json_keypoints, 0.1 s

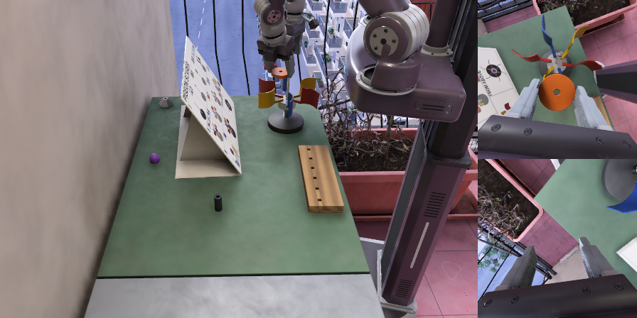R 341 -340 160, 0 1 -100, 35 94 1, 70. L 335 -58 232, -11 -39 -92, -96 29 -1, 57. Base. Camera 165 1091 781, 20 -77 -61, -97 -25 -1
{"right": {"points": [341.8, -340.8, 280.5, 325.7, -381.9, 160.2, 356.9, -297.8, 160.7]}, "left": {"points": [348.8, -11.8, 341.9, 298.5, -46.9, 231.9, 372.0, -69.5, 232.3]}, "base": [0.0, 0.0, 0.000]}

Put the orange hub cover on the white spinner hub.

{"right": {"points": [341.9, -340.5, 280.5, 325.7, -381.7, 160.2, 357.0, -297.7, 160.7]}, "left": {"points": [347.7, -40.5, 352.7, 298.6, -75.9, 243.0, 366.9, -98.8, 243.5]}, "base": [0.1, 0.0, 0.000]}
